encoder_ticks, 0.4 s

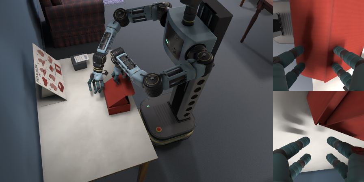R joints 76 29 -109 73 92 -31 -74, 586 -75 706, 31 42 -86, -49 84 23, 30, tips 19 -23 131, 19 23 131, -19 23 131, -19 -23 131. L joints 78 10 -92 87 85 -87 -105, 407 -34 803, -12 1 -99, 99 -3 -12, 52, tips 19 34 131, 19 -34 131, -19 -35 131, -19 35 130. Torso joints 622. Base. Camera 675 832 1839, -24 -57 -79, -94 33 5
2918,2374,803,2876,3090,1696,1207,30,19,-23,131,19,23,131,-19,23,131,-19,-23,131,2940,2159,998,3035,3019,1059,858,52,19,34,131,19,-34,131,-19,-35,131,-19,35,130,622,0,0,2048

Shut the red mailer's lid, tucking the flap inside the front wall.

2929,2397,784,2924,3047,1709,1271,30,19,-23,131,19,23,131,-19,23,130,-19,-23,131,2947,2171,985,3091,2977,1078,887,53,18,34,132,19,-35,131,-19,-35,131,-19,35,131,622,0,0,2048
